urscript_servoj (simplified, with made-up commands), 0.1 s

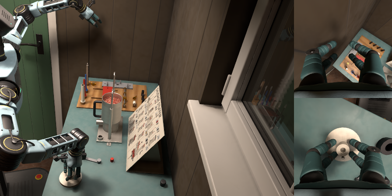R joints 58 89 -83 122 -99 78 120, 308 -370 816, -18 -1 -98, -8 100 0, 30, tips 19 -23 131, 19 23 131, -19 23 131, -19 -23 131. L joints 145 66 -122 87 -97 74 -53, 583 465 1225, 66 24 -71, 34 -94 0, 30, tips 19 23 131, 19 -23 131, -19 -23 131, -19 23 131. Torso joints 675. Base. Camera 233 -1234 1870, 35 75 -57, 93 -34 13
right: servoj([1.0180, 1.5483, -1.4572, 2.1265, -1.7303, 1.3611, 2.0933])
right: rq_move(188)
right: set_thumb([0.019, -0.023, 0.131])
right: set_index([0.019, 0.023, 0.131])
right: set_middle([-0.019, 0.023, 0.131])
right: set_ring([-0.019, -0.023, 0.131])
left: servoj([2.5352, 1.1458, -2.1285, 1.5146, -1.6969, 1.2984, -0.9171])
left: rq_move(187)
left: set_thumb([0.019, 0.023, 0.131])
left: set_index([0.019, -0.023, 0.131])
left: set_middle([-0.019, -0.023, 0.131])
left: set_ring([-0.019, 0.023, 0.131])
set_torso([0.675])
set_base([0.000, 0.000, 0.0000])

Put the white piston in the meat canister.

right: rq_move(206)
right: set_thumb([0.019, -0.018, 0.131])
right: set_index([0.019, 0.019, 0.131])
right: set_middle([-0.019, 0.018, 0.131])
right: set_ring([-0.019, -0.018, 0.131])
left: set_index([0.019, -0.023, 0.132])
left: set_middle([-0.019, -0.023, 0.132])
left: set_ring([-0.019, 0.023, 0.132])
